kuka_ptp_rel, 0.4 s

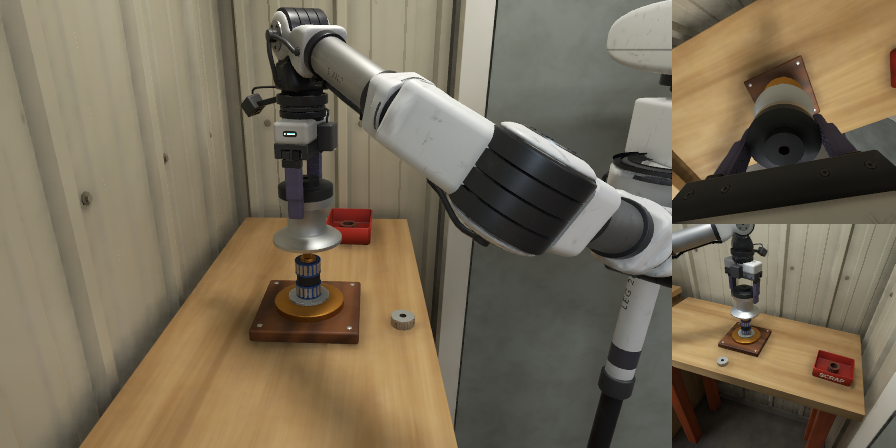R joints -40 110 68 95 67 108 -46, 704 -94 1043, 0 0 -100, -28 -96 0, 78. Torso joints 526. Camera 679 551 1249, -3 -93 -35, -100 3 -1

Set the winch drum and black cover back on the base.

PTP_REL {A1 -1.35, A2 -3.37, A3 3.14, A4 4.83, A5 2.86, A6 -3.83, A7 -1.21}
GRIP(68.3)
